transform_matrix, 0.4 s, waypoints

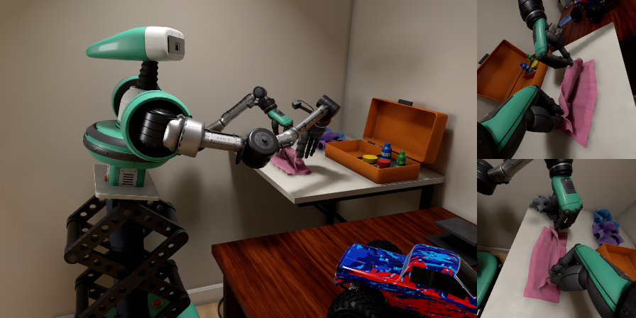R 604 -60 68, -31 0 -95, 33 94 -11, 0, tips 14 41 125, 23 51 126, 5 46 124, -12 46 122, -28 49 110. L 609 99 67, 7 0 -100, -57 82 -4, 0, tips 14 -41 125, 22 -53 127, 4 -47 124, -13 -47 122, -27 -49 109. Base. Camera -102 -1298 498, 33 89 -31, 94 -35 1
right matrix: -0.892 0.332 -0.307 0.604 0.349 0.937 0.000 -0.060 0.288 -0.107 -0.952 0.068; gripper: 0.000; thumb: 0.014 0.041 0.125; index: 0.023 0.051 0.126; middle: 0.005 0.046 0.124; ring: -0.012 0.046 0.122; little: -0.028 0.049 0.110
left matrix: -0.820 -0.569 0.066 0.609 -0.570 0.822 -0.001 0.099 -0.054 -0.038 -0.998 0.067; gripper: 0.000; thumb: 0.014 -0.041 0.125; index: 0.022 -0.053 0.127; middle: 0.004 -0.047 0.124; ring: -0.013 -0.047 0.122; little: -0.027 -0.049 0.109
base: 0.000 0.000 0.000

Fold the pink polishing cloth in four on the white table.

right matrix: -0.892 0.399 -0.213 0.632 0.408 0.913 0.003 -0.060 0.196 -0.084 -0.977 0.073; thumb: 0.016 0.058 0.119; index: 0.020 0.039 0.122; middle: 0.004 0.043 0.124; ring: -0.012 0.047 0.122; little: -0.027 0.049 0.109
left matrix: -0.807 -0.582 0.097 0.633 -0.585 0.811 -0.003 0.098 -0.077 -0.059 -0.995 0.077; thumb: 0.016 -0.057 0.119; index: 0.020 -0.041 0.123; middle: 0.004 -0.045 0.124; ring: -0.013 -0.048 0.122; little: -0.027 -0.050 0.109
